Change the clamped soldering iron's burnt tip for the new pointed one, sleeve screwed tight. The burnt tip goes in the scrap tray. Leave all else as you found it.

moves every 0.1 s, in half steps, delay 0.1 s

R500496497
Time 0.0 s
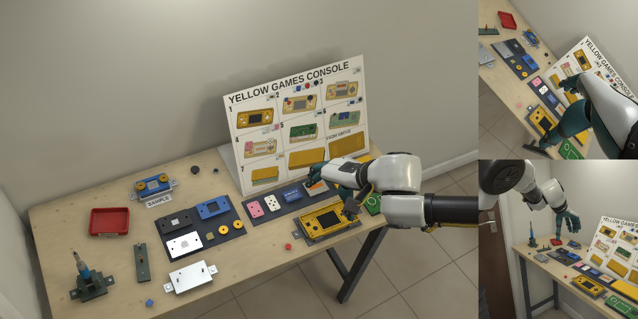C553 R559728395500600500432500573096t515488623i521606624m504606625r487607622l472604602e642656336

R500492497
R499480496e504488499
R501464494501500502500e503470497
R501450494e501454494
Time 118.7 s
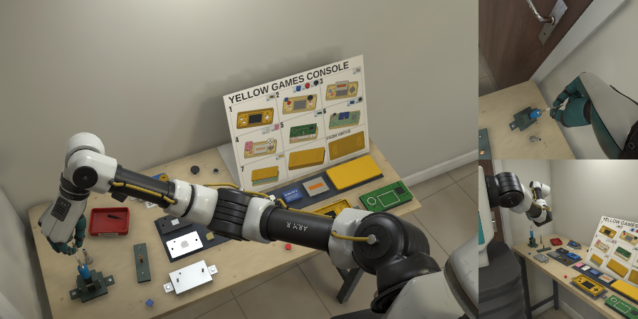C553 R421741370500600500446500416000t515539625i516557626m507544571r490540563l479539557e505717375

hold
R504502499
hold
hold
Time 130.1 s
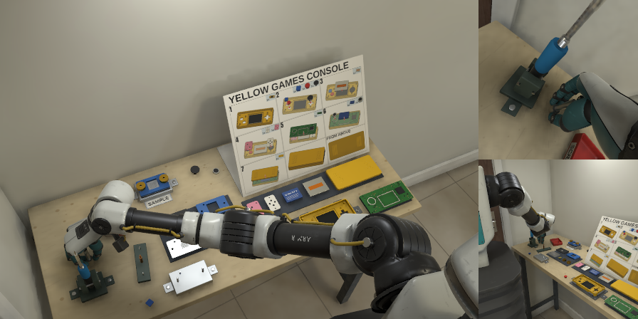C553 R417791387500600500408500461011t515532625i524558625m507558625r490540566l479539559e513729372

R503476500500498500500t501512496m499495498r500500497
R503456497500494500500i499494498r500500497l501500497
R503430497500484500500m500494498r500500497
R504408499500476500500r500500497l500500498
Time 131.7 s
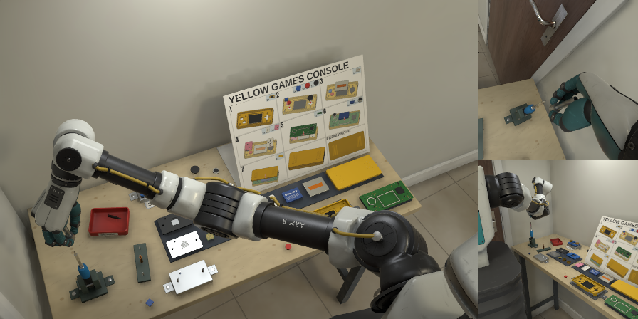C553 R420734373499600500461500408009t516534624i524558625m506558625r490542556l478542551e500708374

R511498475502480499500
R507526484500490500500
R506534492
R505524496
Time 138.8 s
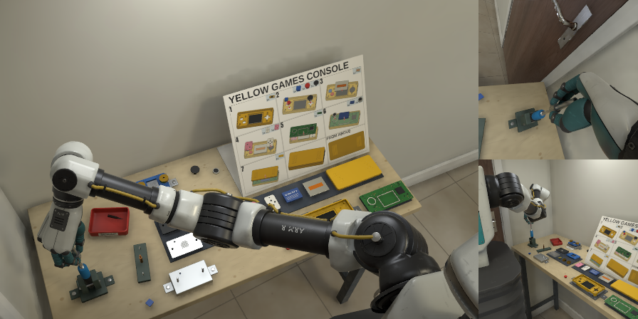C553 R422748370500600500470500405009t515533624i523557625m506557625r490543556l478542551e501713371

R500496500
hold
R502498496
hold
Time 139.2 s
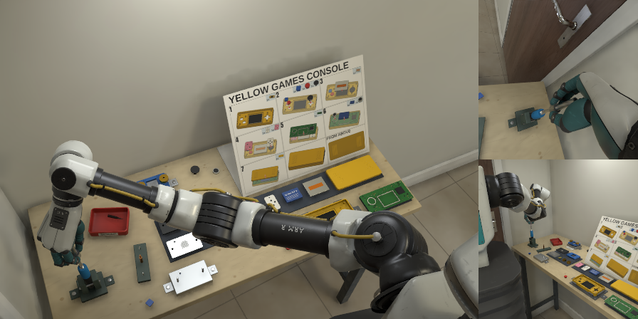C553 R421748370500600500470500404009t515533624i523557625m506557625r490543556l478542551e500712371

R505498496
hold
R503500497
hold
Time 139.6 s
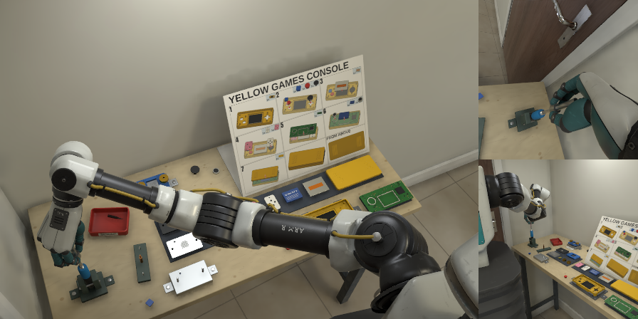C553 R421748369500600500470500405009t515533624i523557625m506557625r490543556l478542551e500712371

R504502499
hold
hold
R503500497
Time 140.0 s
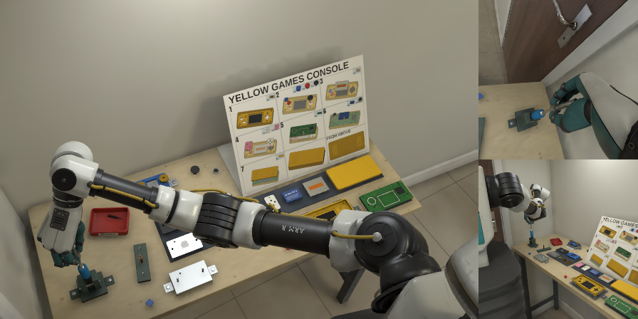C553 R421749369499600500470500404009t515533624i523557625m506557624r490543556l478542551e500712371

R503498497
R503492497
Rt500511497m500496498
hold
hold
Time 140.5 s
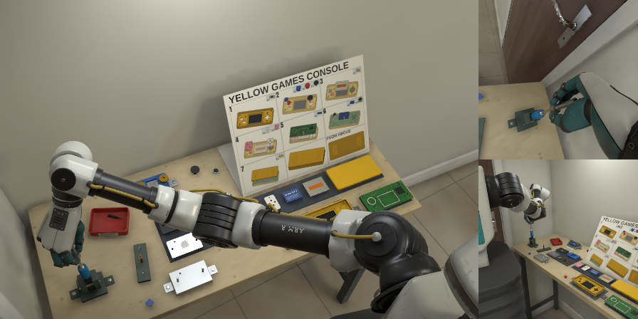C553 R421748369500600500470500405009t515533624i523557625m506558625r490543556l478542551e500712371

R506496501
R506496498
hold
R503496495
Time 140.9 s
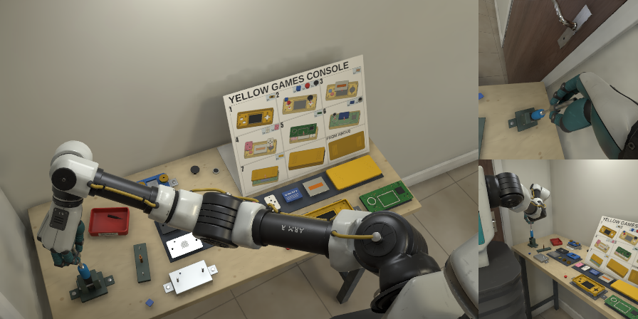C553 R422748369500600500470500405009t515534624i523558625m506558625r490543556l478542551e501712371

hold
R500496497
hold
R502496499
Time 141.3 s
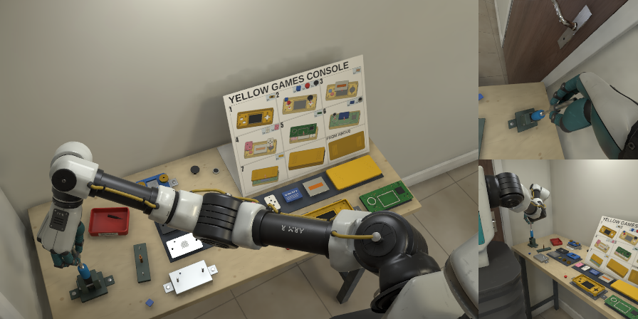C553 R421748369500600500470500404009t515534624i523558625m506558625r490543556l478542551e500712370

R504498502
hold
R506496501
R506496498
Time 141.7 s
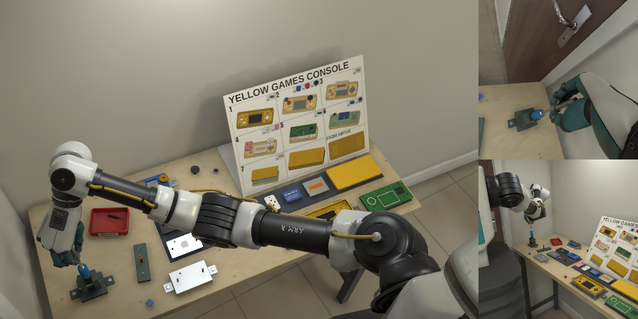C553 R421748369500600500470500404009t515534624i523558625m506558625r490543556l478542551e500712371

R507498496
R505498496
R502496496
R500496497500500500500
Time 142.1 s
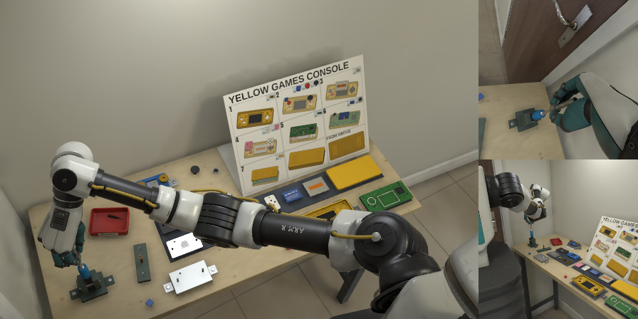C553 R422749369500600500470500405009t514534624i523558625m506558625r490543556l478542551e501713371

hold
hold
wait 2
R504498499
Rt501510497
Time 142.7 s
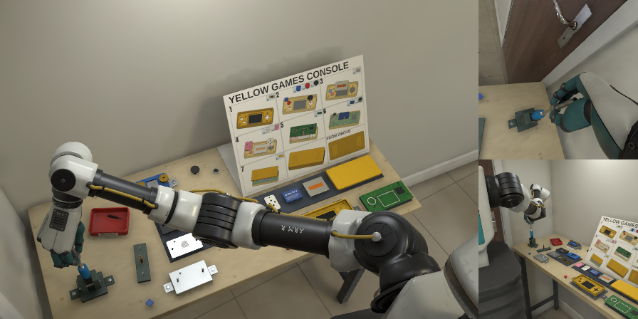C553 R421749369500600500470500405009t514534624i523558625m506558625r490543556l478542551e500712371

R504500499
R503498497
hold
hold
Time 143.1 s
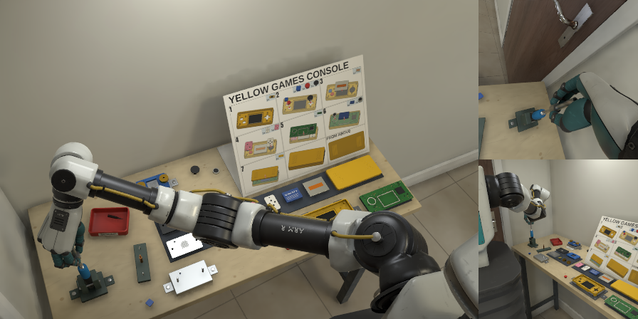C553 R421749369500600500470500405009t515534624i523558625m506558625r490543556l478542551e500712371

hold
hold
R504498499
R504500499
R503502497
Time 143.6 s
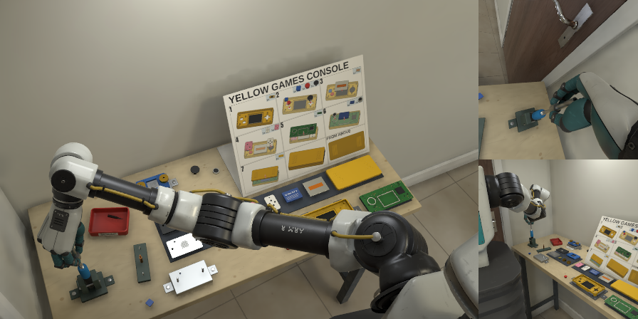C553 R421750369500600500470500405009t515534624i523558625m506558625r490543556l478542551e500712371

R503502497
R503504497
R503506497
R503508497
